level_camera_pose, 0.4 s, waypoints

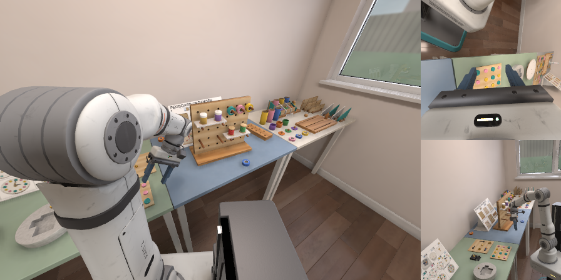R -208 425 346, -44 75 -49, -62 -65 -44, 66. Base. Head -93 35. Camera 616, 0 57 82, 100 0 0
R448606336456575451438435456066 B500500500 E500500

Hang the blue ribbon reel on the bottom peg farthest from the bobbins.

R480611358466585461431449449066
